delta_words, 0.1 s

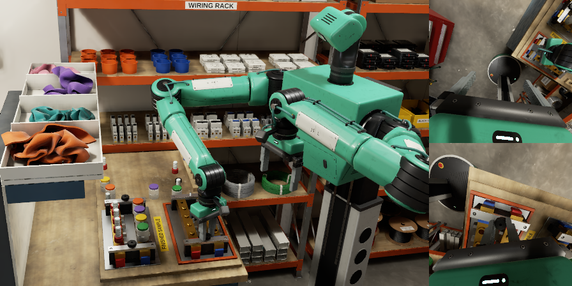R 32 943 1307, 0 100 0, -76 1 -65, 25. L 210 644 1170, 0 100 0, -56 0 83, 110. Base. Camera 1039, 3 43 90, 100 -6 0

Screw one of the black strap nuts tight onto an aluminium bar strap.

R left 1 down 1 away 2 tipaway 1 cw 27 close 25 L right 0 tipaway 0 B500500500
